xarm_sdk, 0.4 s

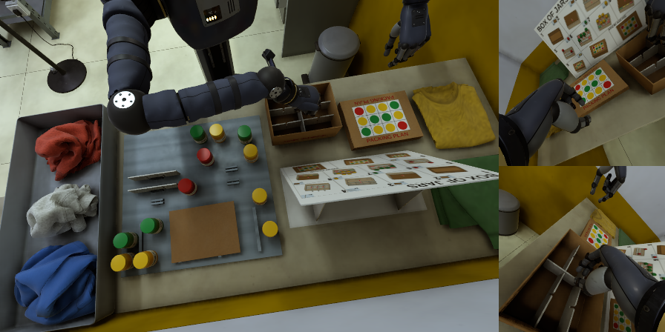R 460 99 80, 1 5 -100, 29 96 5, 8, tips 16 37 123, 22 60 125, 4 59 123, -10 40 66, -22 39 59. L 473 378 152, 0 0 -100, -94 33 0, 13, tips 15 -27 124, 15 -66 125, 7 -44 74, -10 -40 66, -22 -39 59. Base. Camera 729 -193 733, -27 8 -96, 47 88 -6
right.set_servo_cartesian([459.5, 98.7, 80.1, 177.0, -0.2, 163.2])
right.set_gripper_position(70)
right.move_thumb(16.1, 36.9, 123.4)
right.move_index(21.7, 60.4, 124.6)
right.move_middle(4.3, 59.3, 122.7)
right.move_ring(-9.9, 39.9, 65.8)
right.move_little(-21.7, 39.2, 59.2)
left.set_servo_cartesian([473.1, 377.7, 152.2, 179.8, 0.0, -109.1])
left.set_gripper_position(113)
left.move_thumb(14.8, -27.2, 124.3)
left.move_index(15.1, -65.9, 125.4)
left.move_middle(6.7, -44.0, 73.7)
left.move_ring(-9.9, -40.5, 65.9)
left.move_little(-21.7, -39.3, 59.1)
base.move(0.0, 0.0, 0.0)

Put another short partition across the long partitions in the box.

right.set_servo_cartesian([457.5, 32.4, 110.3, 177.8, -0.7, 148.8])
right.set_gripper_position(146)
right.move_thumb(15.1, 30.9, 124.4)
right.move_index(22.7, 62.4, 125.6)
right.move_middle(5.3, 62.3, 124.7)
right.move_ring(-9.9, 39.9, 65.9)
right.move_little(-21.5, 39.4, 59.1)
left.set_servo_cartesian([472.9, 377.8, 152.6, 179.9, 0.0, -109.1])
left.move_thumb(14.9, -26.9, 124.4)
left.move_index(14.6, -66.3, 125.1)
left.move_middle(6.6, -43.9, 73.7)
left.move_ring(-9.9, -40.5, 65.4)
left.move_little(-21.5, -39.4, 59.2)
